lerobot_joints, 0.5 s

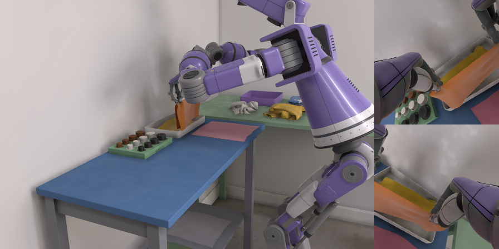R joints 102 36 -72 104 48 -82 58, 579 -83 165, 0 0 -100, 99 10 0, 0, tips 15 31 124, 18 44 123, 6 45 63, -11 43 56. L joints 96 34 -65 110 41 -94 66, 551 81 164, 0 0 -100, -100 -3 0, 0, tips 12 -47 124, 22 -55 127, 5 -61 123, -13 -51 122. Torso joints 411. Base. Camera -249 1374 484, 49 -83 -27, -86 -50 -2
{"right_j1.pos": 102.2, "right_j2.pos": 35.9, "right_j3.pos": -72.2, "right_j4.pos": 104.0, "right_j5.pos": 48.0, "right_j6.pos": -81.6, "right_j7.pos": 58.4, "right_grip.pos": 0, "right_thumb_x.pos": 15.0, "right_thumb_y.pos": 31.0, "right_thumb_z.pos": 124.4, "right_index_x.pos": 17.8, "right_index_y.pos": 44.2, "right_index_z.pos": 123.2, "right_middle_x.pos": 6.1, "right_middle_y.pos": 44.6, "right_middle_z.pos": 63.0, "right_ring_x.pos": -10.7, "right_ring_y.pos": 42.8, "right_ring_z.pos": 55.8, "left_j1.pos": 95.6, "left_j2.pos": 33.7, "left_j3.pos": -65.2, "left_j4.pos": 110.3, "left_j5.pos": 41.4, "left_j6.pos": -93.8, "left_j7.pos": 65.7, "left_grip.pos": 0, "left_thumb_x.pos": 12.0, "left_thumb_y.pos": -46.9, "left_thumb_z.pos": 124.3, "left_index_x.pos": 21.7, "left_index_y.pos": -54.6, "left_index_z.pos": 126.9, "left_middle_x.pos": 4.6, "left_middle_y.pos": -60.9, "left_middle_z.pos": 123.5, "left_ring_x.pos": -12.6, "left_ring_y.pos": -51.3, "left_ring_z.pos": 121.5, "t1.pos": 410.8, "forward.pos": 0.0, "left.pos": 0.0, "turn_left.pos": 0.0}

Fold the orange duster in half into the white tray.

{"right_j1.pos": 100.2, "right_j2.pos": 36.2, "right_j3.pos": -73.0, "right_j4.pos": 104.3, "right_j5.pos": 45.7, "right_j6.pos": -80.0, "right_j7.pos": 59.2, "right_grip.pos": 0, "right_thumb_x.pos": 16.0, "right_thumb_y.pos": 45.5, "right_thumb_z.pos": 120.2, "right_index_x.pos": 20.0, "right_index_y.pos": 33.1, "right_index_z.pos": 117.8, "right_middle_x.pos": 6.1, "right_middle_y.pos": 44.4, "right_middle_z.pos": 63.7, "right_ring_x.pos": -10.8, "right_ring_y.pos": 42.8, "right_ring_z.pos": 55.7, "left_j1.pos": 94.4, "left_j2.pos": 34.3, "left_j3.pos": -67.2, "left_j4.pos": 110.4, "left_j5.pos": 39.8, "left_j6.pos": -91.5, "left_j7.pos": 67.0, "left_grip.pos": 0, "left_thumb_x.pos": 16.5, "left_thumb_y.pos": -62.6, "left_thumb_z.pos": 118.4, "left_index_x.pos": 20.0, "left_index_y.pos": -40.5, "left_index_z.pos": 121.9, "left_middle_x.pos": 4.6, "left_middle_y.pos": -60.8, "left_middle_z.pos": 123.4, "left_ring_x.pos": -12.5, "left_ring_y.pos": -51.6, "left_ring_z.pos": 121.5, "t1.pos": 411.2, "forward.pos": 0.0, "left.pos": 0.0, "turn_left.pos": 0.0}
